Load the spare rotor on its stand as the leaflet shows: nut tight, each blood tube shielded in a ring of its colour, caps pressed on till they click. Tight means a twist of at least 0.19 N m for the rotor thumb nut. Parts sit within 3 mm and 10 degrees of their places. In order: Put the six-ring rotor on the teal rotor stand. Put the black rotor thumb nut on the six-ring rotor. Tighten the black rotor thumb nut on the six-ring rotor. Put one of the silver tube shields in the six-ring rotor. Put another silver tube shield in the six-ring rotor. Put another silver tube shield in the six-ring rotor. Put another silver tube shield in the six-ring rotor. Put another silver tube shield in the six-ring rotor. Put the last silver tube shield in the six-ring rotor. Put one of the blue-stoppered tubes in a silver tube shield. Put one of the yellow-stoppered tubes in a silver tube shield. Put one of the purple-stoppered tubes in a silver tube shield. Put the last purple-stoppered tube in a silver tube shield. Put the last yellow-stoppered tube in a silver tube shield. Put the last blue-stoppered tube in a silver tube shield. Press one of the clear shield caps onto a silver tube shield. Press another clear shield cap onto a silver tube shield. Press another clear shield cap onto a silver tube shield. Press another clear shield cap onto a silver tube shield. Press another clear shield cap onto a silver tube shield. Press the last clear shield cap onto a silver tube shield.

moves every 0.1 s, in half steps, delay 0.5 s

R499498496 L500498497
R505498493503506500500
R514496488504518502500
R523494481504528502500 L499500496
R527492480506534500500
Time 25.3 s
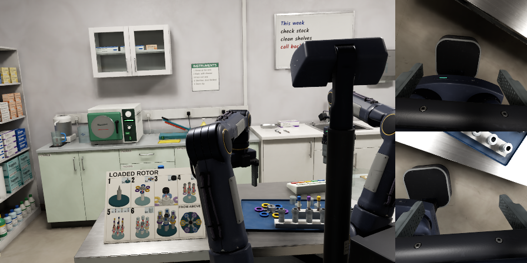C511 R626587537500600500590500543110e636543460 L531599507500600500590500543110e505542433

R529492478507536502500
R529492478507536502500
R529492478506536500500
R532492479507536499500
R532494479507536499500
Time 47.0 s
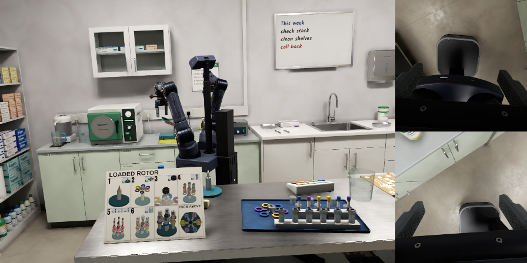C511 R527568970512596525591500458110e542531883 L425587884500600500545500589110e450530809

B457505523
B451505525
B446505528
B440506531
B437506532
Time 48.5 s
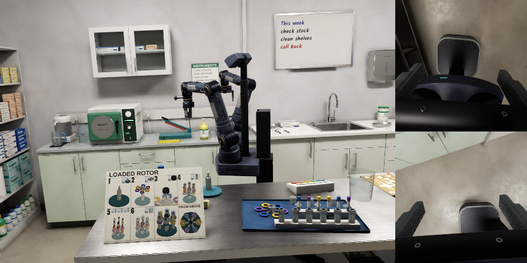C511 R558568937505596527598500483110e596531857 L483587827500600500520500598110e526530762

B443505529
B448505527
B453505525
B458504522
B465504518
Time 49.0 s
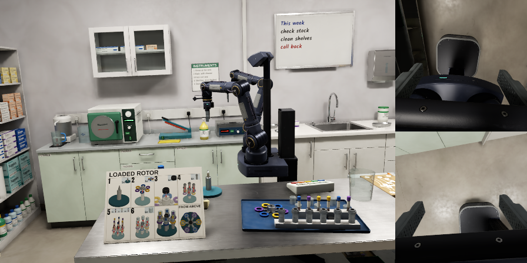C511 R577568924501596528600500496110e626531850 L517587805500600500507500600110e569530746

B472503514
B479502511
B486501507
B493501503
hold
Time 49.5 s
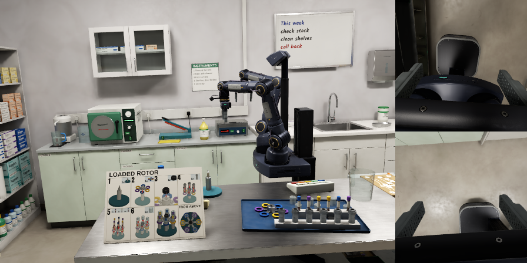C511 R591568917499596528600500506110e647531847 L542587792500600500498500600110e601530738

hold
hold
hold
hold
B500503499
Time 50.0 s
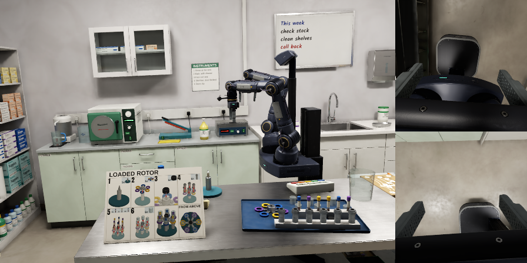C511 R598568914497596527600500510110e656531847 L555587788500600500493500600110e613530736

B500512494
B501523489
B501526488
B501518492
hold
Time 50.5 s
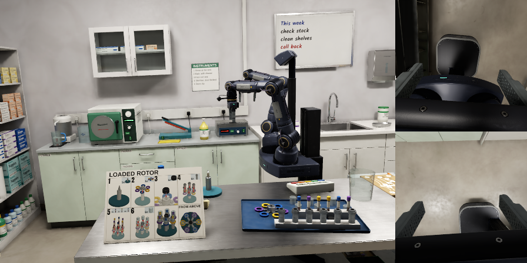C511 R598568914497596527600500510110e656531847 L554587788500600500493500600110e613530736

hold
hold
hold
hold
L495504478
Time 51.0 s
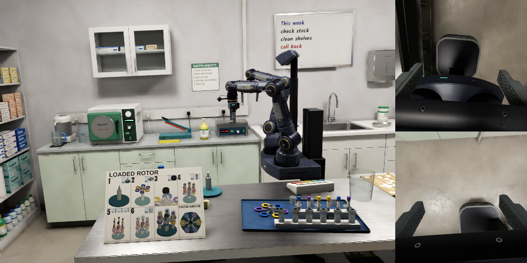C511 R602568904498596528600500507110e658531837 L554587779500600500496500600110e612530728

L486512459
L475518433
L466524413
L463526403
L462528399
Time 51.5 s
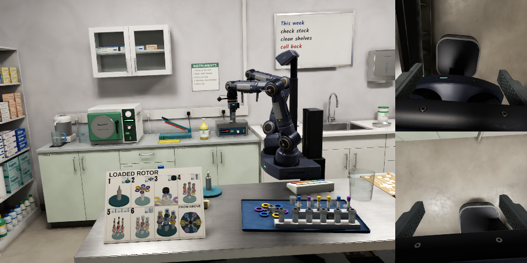C511 R602568906498596527600500507110e658531837 L554587781500600500497500600110e612530728

L461528397
L461528397
L462528399
L460528400
L460528400
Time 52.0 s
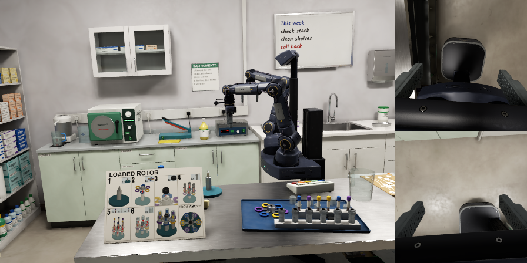C511 R602568906498596527600500507110e658531837 L547592763500600500497500600110e613530721

L460528400
L463526400
L463526400
L462526402
L462528402
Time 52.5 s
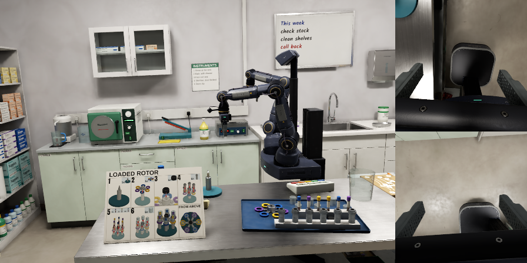C511 R602568906498596527600500507110e658531837 L536600736500600500497500600110e610532715

L460530400
L462532402
L465544409
L471558422
L481568446
